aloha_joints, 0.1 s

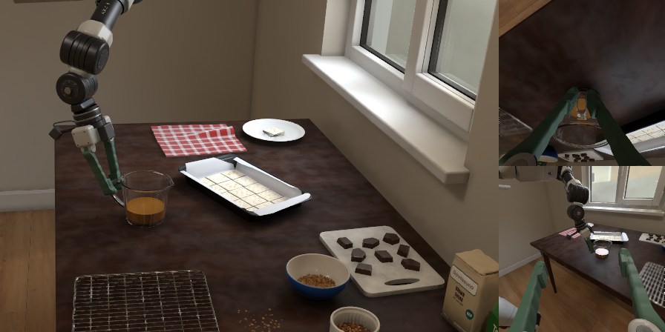R joints 48 52 -28 130 -43 16 -131, 421 -83 292, 7 98 -17, 99 -5 11, 124. L joints 124 47 -124 124 -59 -34 -8, 507 327 75, 34 6 -94, -18 98 0, 14. Torso joints 424. Camera 1495 -806 794, -44 80 -40, 86 51 6
[2.171, 0.812, -2.166, 2.163, -1.037, -0.593, -0.137, 0.11, 0.841, 0.914, -0.486, 2.269, -0.747, 0.283, -2.289, 1.00, 0.424]

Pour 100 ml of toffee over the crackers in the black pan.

[2.151, 0.924, -2.139, 2.172, -0.965, -0.582, -0.422, 0.00, 0.841, 0.915, -0.485, 2.270, -0.747, 0.283, -2.288, 1.00, 0.424]
